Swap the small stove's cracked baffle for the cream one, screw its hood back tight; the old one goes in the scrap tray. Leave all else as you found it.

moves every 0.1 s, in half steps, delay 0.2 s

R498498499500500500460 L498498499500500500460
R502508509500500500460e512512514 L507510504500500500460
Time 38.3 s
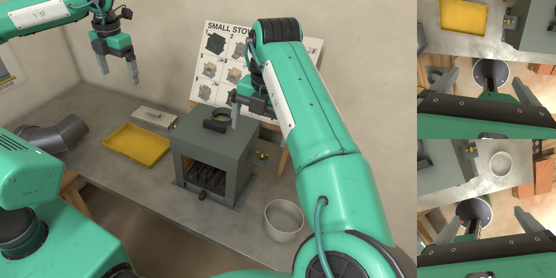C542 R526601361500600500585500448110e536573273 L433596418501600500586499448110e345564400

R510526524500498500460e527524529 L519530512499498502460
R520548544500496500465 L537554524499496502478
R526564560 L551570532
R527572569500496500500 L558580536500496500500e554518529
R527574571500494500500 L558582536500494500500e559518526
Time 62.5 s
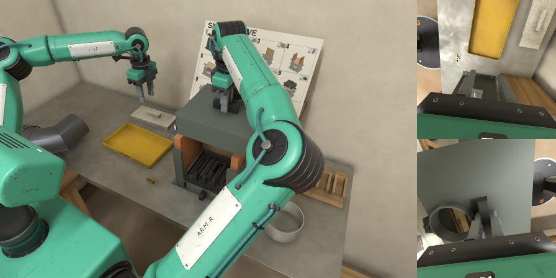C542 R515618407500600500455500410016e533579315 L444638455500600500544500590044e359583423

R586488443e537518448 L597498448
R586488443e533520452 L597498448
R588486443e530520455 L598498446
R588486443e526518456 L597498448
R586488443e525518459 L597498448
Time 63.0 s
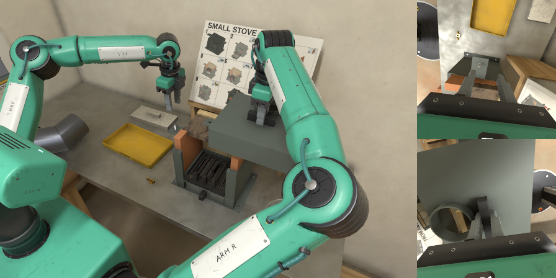C542 R540618393500600500456500410016e543584300 L471638442500600499544501590044e383582418

R584488444e522520463 L597498448
R586486445e520520468 L597500450
R583486448e515518471 L592498451
R565486457e512514481 L570504461
R542486471e507510490 L544512474502500499500
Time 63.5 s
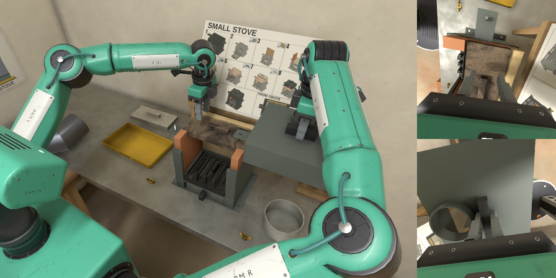C542 R564618378500600500456500410016e550589289 L498638429499600499544501590044e409587409

R515484486e502504499 L516508490
Re498500506 L499502498
hold
hold
R496486499
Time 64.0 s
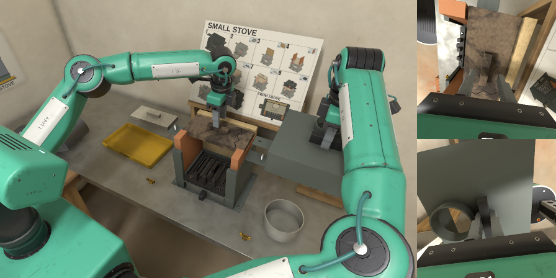C542 R573618373500600500455500411016e551591286 L507640424500600500544500590044e415589406

hold
hold
R491484502 L490496497
hold
R492484500
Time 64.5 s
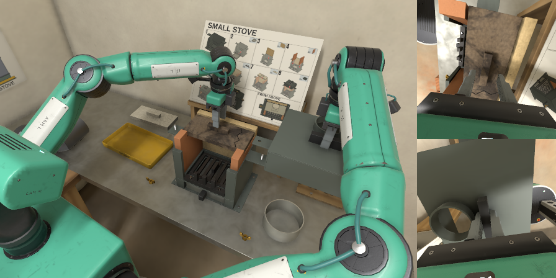C542 R573618373500600500455500411016e551591287 L507640424500600500544500590044e415589406

hold
hold
L492514498
L490532497
L492538498500502500500
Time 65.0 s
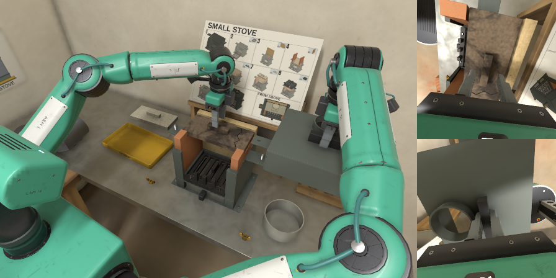C542 R573618373500600500455500411016e551590287 L507640424500600500544500590044e414589407

L494532498
L494518498
hold
hold
L496496499501500498460
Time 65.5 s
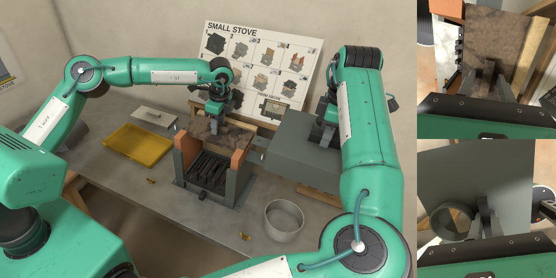C542 R573618374500600500455500411016e551590287 L506648424499600500545500589044e413591409

L496496499501500498460
L496496499500500500462
hold
hold
L494498498
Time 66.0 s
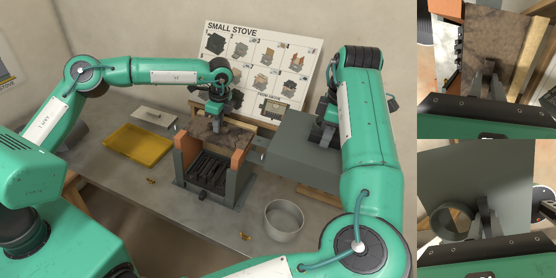C542 R573618373500600500455500411016e551590287 L506648424500600500545500589018e413591409

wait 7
L494474498
L489450501
L472434510e488480492
L448438520e465474504
L423458535e439476523
L403482546e420482536
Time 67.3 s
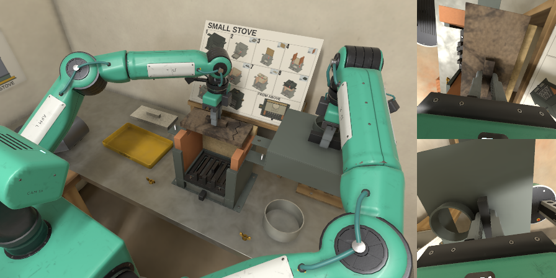C542 R573618373500600500455500411016e551590287 L503639425500600500545500589018e412588408

L394496552e411488538
R496486499 L395494550e412492534
L396494548e414496530
L394494545e415498526
L394496547e415504524
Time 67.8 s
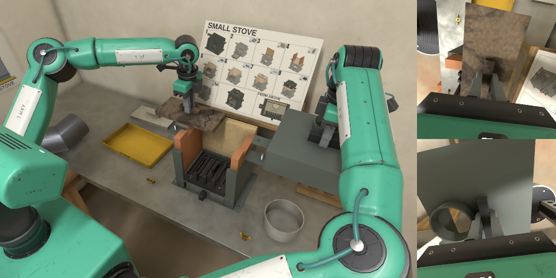C542 R573618374500600500455500411016e550591287 L478637438500600500545500589018e389582416

L395494550e416506521
L395496550e419510517
L396496548498500499500e420512515
L394498547e421516512
L396502546500502500500e424520510
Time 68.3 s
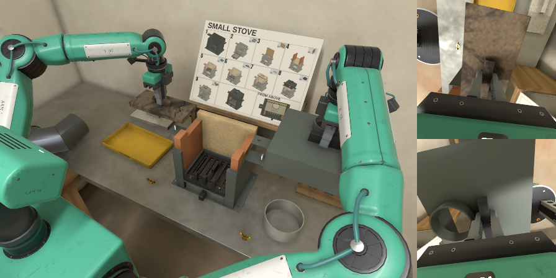C542 R573618374500600500455500411016e551591287 L449637452500600500545500589018e360583422

L401518545e428526511
L406536542500502500500e431544521
L418560538500502500500e437560529
L432578532500502500500e448560526
L449592522500502500500
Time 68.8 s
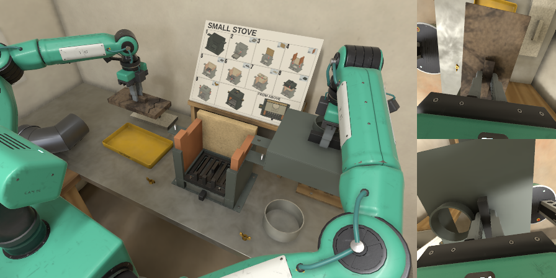C542 R573618373500600500455500411016e551591287 L427643463500600500546500589018e343588424

L462598514500504500500e471566527
L472602508
L477606508
L484606506500502500500
L487602502
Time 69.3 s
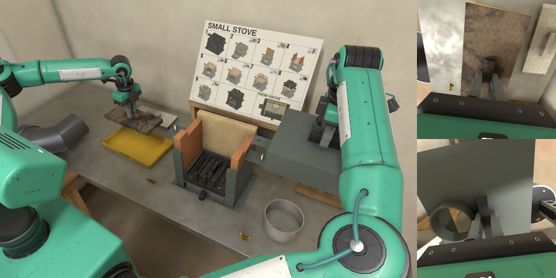C542 R573618374500600500455500411016e551591287 L416672469500600500548500587018e330607432

L492582500500502500500
L495558496e502542515
L497528497
hold
hold
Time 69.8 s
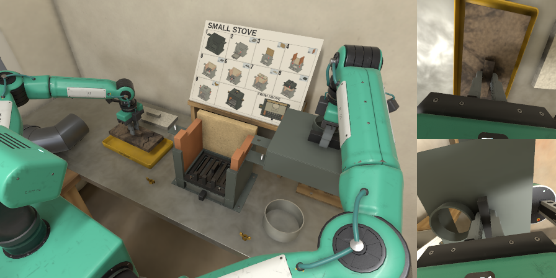C542 R573618374500600500455500411016e551590286 L414693469499600500550500587018e330618435

hold
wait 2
L499494498
L501494498
hold
hold
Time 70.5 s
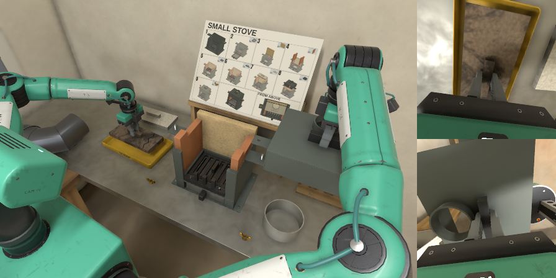C542 R573618374500600500455500411016e551590286 L414693469499600500550500587018e330618435

hold
L496518499
L496538499
L497548497
L497540497
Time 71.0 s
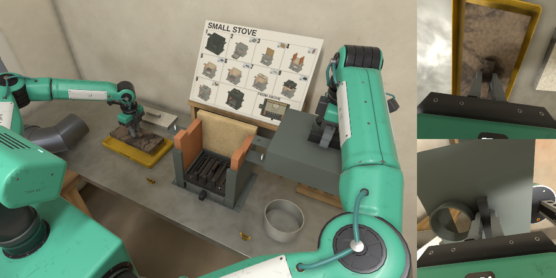C542 R573618373500600500455500411016e551590286 L415697469499600500550500587018e330619436

L497530497
L497520497
hold
hold
L498498499
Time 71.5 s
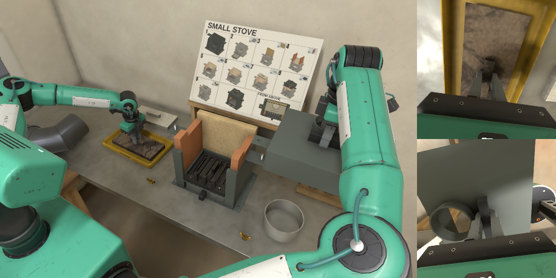C542 R573618374500600500455500411016e551590286 L415705469500600500549500587018e331623437

hold
L496500499498500499528
hold
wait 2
L499494498
L499472498
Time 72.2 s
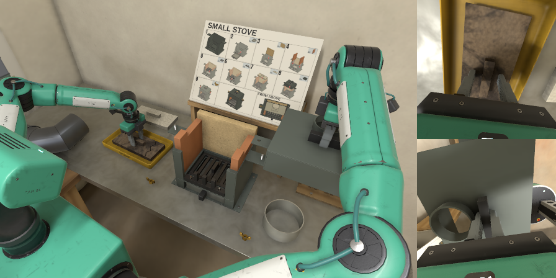C542 R573618374500600500455500411016e551590287 L415705469500600500550500587046e331623437

L498446501
L500420515501498498500e504468493
L502412534500496500500
L509432566500494500500
L514466590500494500500
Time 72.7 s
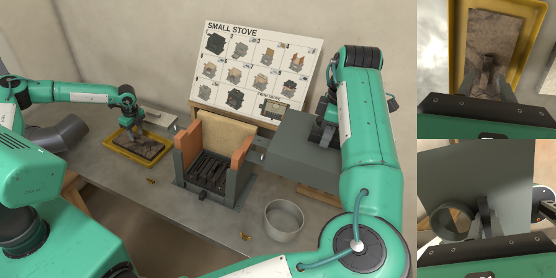C542 R572618374500600500455500411016e551590287 L415693471500600500549500587046e331617436

L518488606
L517498610502496501500
L517502610e592522520
L516504607502496501500e604528517
L517506603
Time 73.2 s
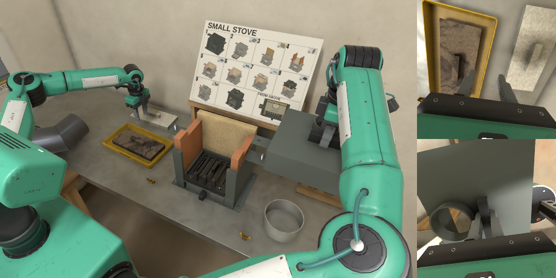C542 R573618374500600500455500411016e551590287 L419686497500600499545501589046e348620440

L515510596502496499500
L510522570
L505536539
L500532515502498501500
hold
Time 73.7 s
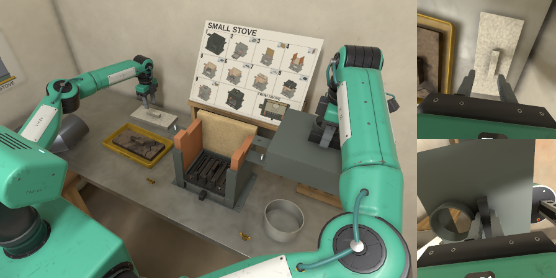C542 R573618374500600500455500411016e551591286 L424690520500600499542501591046e372631442

hold
hold
hold
hold
hold
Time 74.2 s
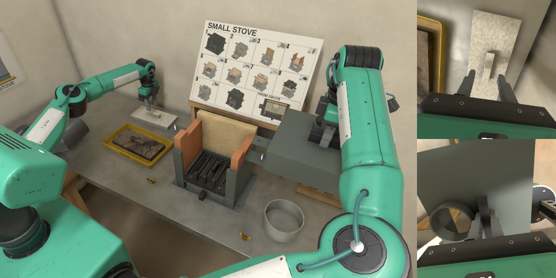C542 R573618373500600500455500411016e551591286 L424693521500600500541500591046e373632442

L495498496
hold
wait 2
L496514499
L496532501
L496542499
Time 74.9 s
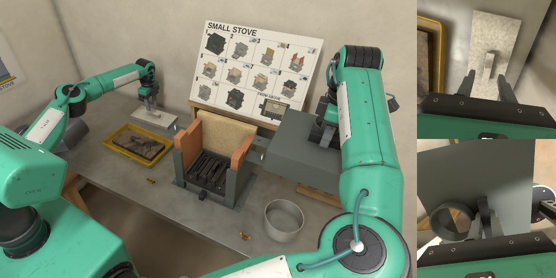C542 R573618373500600500455500411016e551591286 L424694521500600500541500591046e373633442

L496540499
L497536497
L497530497
L497516497
hold
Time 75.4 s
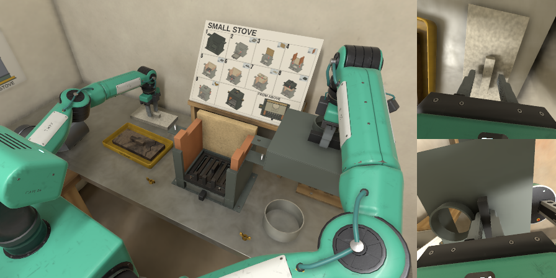C542 R573618374500600500455500411016e551591286 L424705522500600500541500591046e374638443

hold
L497496497501500498460
L497498497500500500460
L495498496500500500460
L497498495500500500478
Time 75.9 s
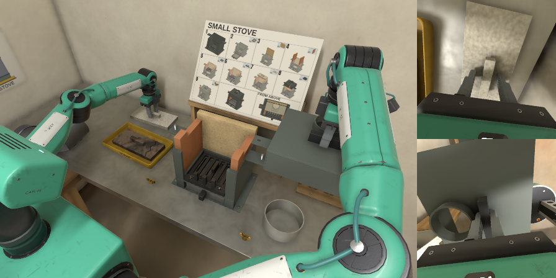C542 R573618373500600500455500411016e551591286 L424706522500600500541500591022e375639443

hold
hold
L495472496
L495444494
L497410489
L497392476
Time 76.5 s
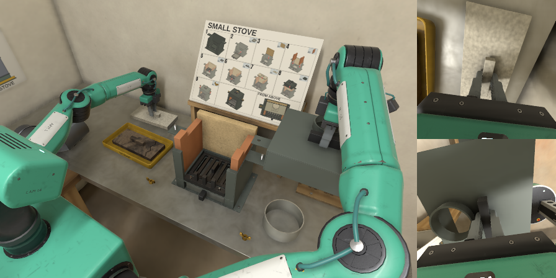C542 R573618374500600500455500411016e551591286 L424701522500600499541501591018e374636443

L498388460
L498398445e457432489
L499408433e454434486
L499410429500502500500
L502410425
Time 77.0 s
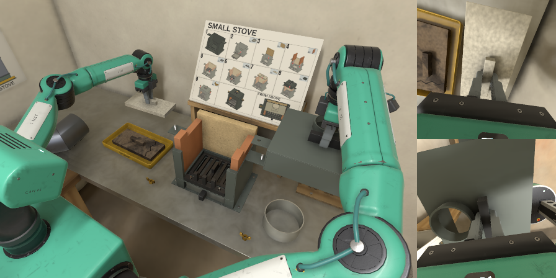C542 R573618374500600500455500411016e551590286 L424676511500600500541500591018e362619441

L502410425
L500412425
L500412425
L504414424e484456478
L511416422499502498500e492456479
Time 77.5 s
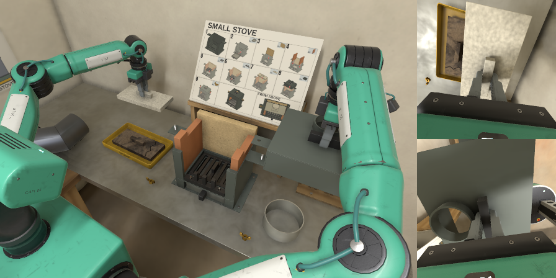C542 R573618374500600500455500411016e551591286 L425654492500600500542500591018e350606435

L523424417e499462481
L532436414500502500500e512466483
L548452412e527468485
L560464414e539472489
L569478416e548478492
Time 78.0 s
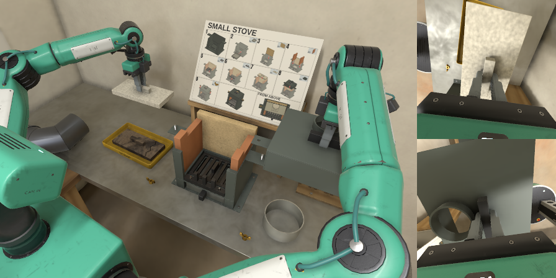C542 R573618373500600500455500411016e551591287 L433637471500600500543500590018e350595430

L574488420500502500500e557482492
L578494423e566484491
L582494429e574486489
L587494434e581490487
L589494441e588494485
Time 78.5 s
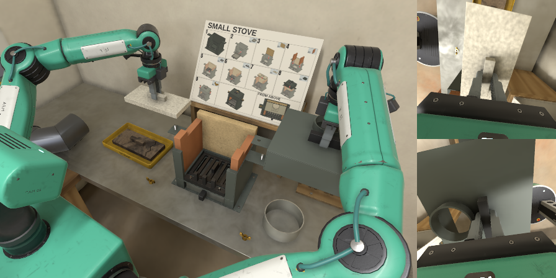C542 R573618374500600500455500411016e551591287 L451635452499600500544500590018e360590428

L592496446e593498482
L593496449e597500477
L595494449e599502471
L593492449e600508468
L593494447e601512464
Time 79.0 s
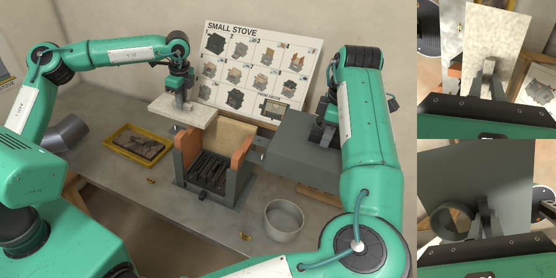C542 R573618374500600500455500411016e551591287 L477635438499600500544500590018e382588423

L591494448e603516458
L585498453501502498500e594520458
L571506459e582526462
L541518475501500498500e553524478
L514526488
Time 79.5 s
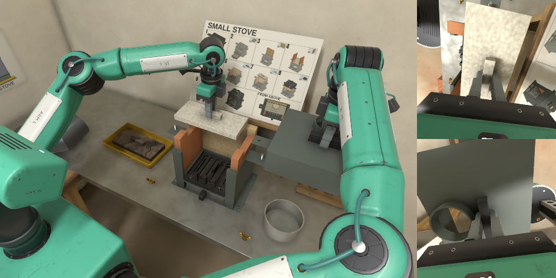C542 R573618373500600500455500411016e551590287 L503635425499600500545501589018e411591411

L497516497
L494504498
hold
hold
L496506501
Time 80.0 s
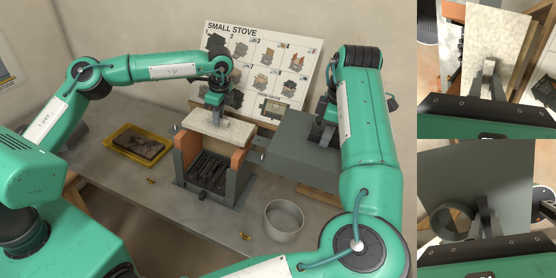C542 R573618374500600500455500411016e550591287 L506640423500600500545500590018e413593411

L495520503
L494528500
L494528498
L494524498
L494518498
